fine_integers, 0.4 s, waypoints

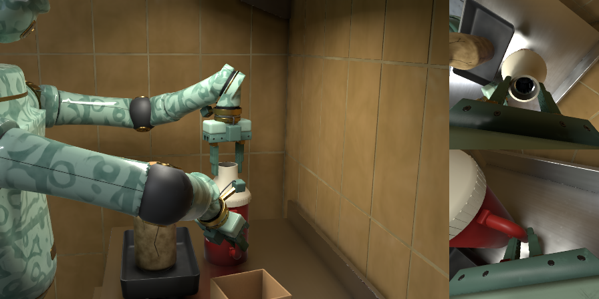R 558 43 76, 53 41 -74, 60 -80 0, 15. L 547 139 233, 0 1 -100, 97 23 0, 53. Base. Camera 304 -997 534, 20 96 -21, 98 -20 1
55772,4320,7555,-25887,-8697,-9996,1532,54684,13946,23345,-19430,-24609,-29,5285,0,0,0

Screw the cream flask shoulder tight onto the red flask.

55732,4285,7573,-25894,-8789,-9965,0,54673,14001,23372,-19628,-24433,-144,6886,0,6,2
